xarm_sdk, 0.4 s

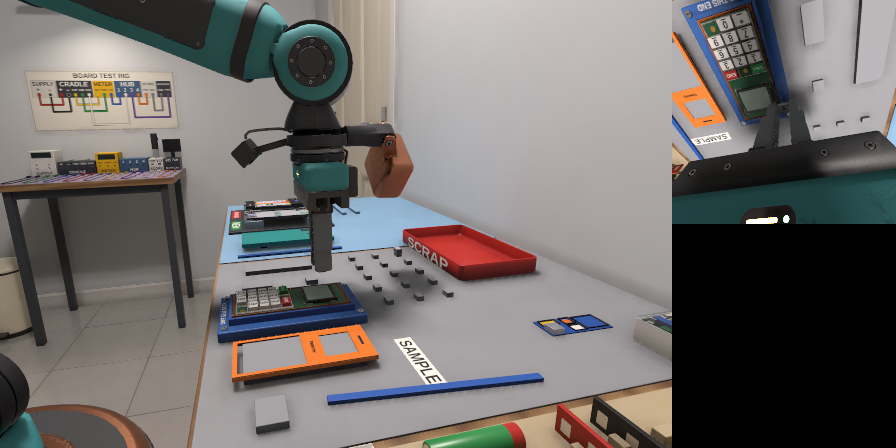R 584 -72 53, 0 0 -100, -11 99 0, 14. Camera 547 -539 211, 12 96 -24, 99 -13 -2
arm.set_servo_cartesian([584.4, -72.2, 53.0, 179.8, 0.2, -173.9])
arm.set_gripper_position(111)

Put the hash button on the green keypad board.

arm.set_servo_cartesian([502.3, -129.2, 51.0, 180.1, 0.0, -173.8])
arm.set_gripper_position(99)
